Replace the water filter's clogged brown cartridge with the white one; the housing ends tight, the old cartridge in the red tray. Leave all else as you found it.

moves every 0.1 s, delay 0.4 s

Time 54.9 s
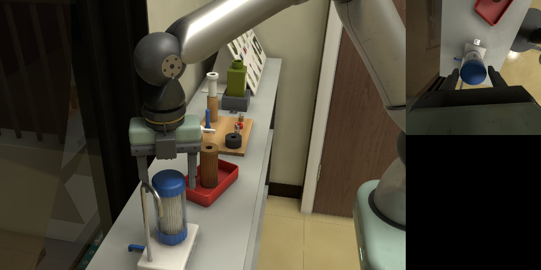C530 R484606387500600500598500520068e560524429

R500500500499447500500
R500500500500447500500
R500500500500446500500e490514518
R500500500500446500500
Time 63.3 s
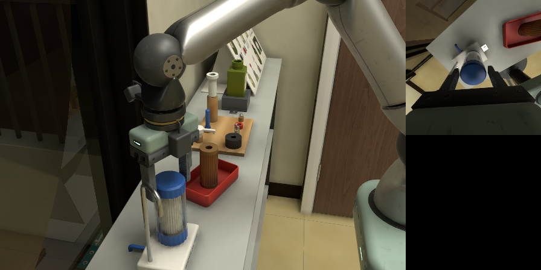C530 R484607387500600500561500579068e558526435

R500501500500450500500
R500501500500469500500
R500500500
R500500501500499499500
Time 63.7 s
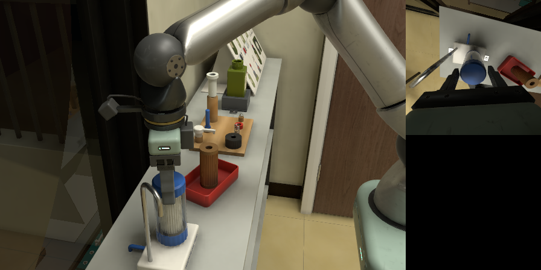C530 R484607387500600500484500599068e554531442

R500500500500500499460
R500500500500500500460
R500500501500500501460
R500500501500500500490
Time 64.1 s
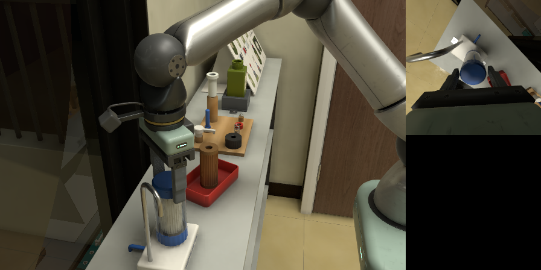C530 R484607387500600500448500586068e552535446

R500500501500502500490
R500500501500512500490
R500500501501524500500
R500500501501538500500
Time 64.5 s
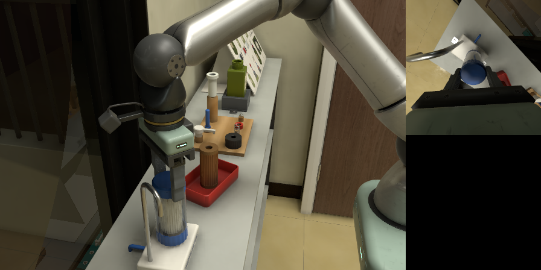C530 R484607387500600500448500585057e551535446

R500500501501549500500e508489487
R500500501501553500500
R500500501501553500500
R500500501501553500500
